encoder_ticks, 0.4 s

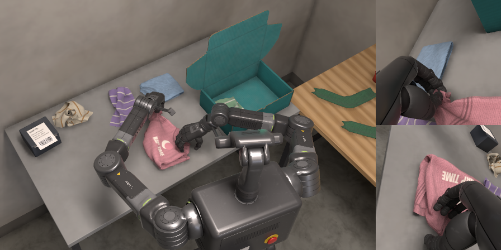R joints 62 34 -71 99 77 -56 -19, 452 -25 29, 1 5 -100, 25 97 5, 42, tips 15 18 125, 21 75 126, 4 75 125, -13 75 122, -28 78 109. L joints 77 21 -80 66 68 -43 10, 652 31 68, 11 -9 -99, -78 61 -14, 0, tips 13 -50 119, 21 -58 126, 3 -58 125, -13 -51 122, -27 -53 109. Torso joints 286. Base. Camera -474 423 1560, 54 -26 -80, -38 -92 3
2749,2436,1241,3177,2923,1411,1833,42,15,18,125,21,75,126,4,75,125,-13,75,122,-28,78,109,2926,2284,1132,2798,2824,1561,2160,0,13,-50,119,21,-58,126,3,-58,125,-13,-51,122,-27,-53,109,286,0,0,2048

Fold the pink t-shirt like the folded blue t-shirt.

2741,2431,1223,3158,2920,1436,1819,42,15,18,125,21,75,126,4,75,125,-13,75,122,-28,78,109,2924,2282,1132,2796,2825,1562,2157,0,21,-78,100,20,-32,113,5,-44,118,-13,-51,122,-27,-53,109,287,0,0,2048
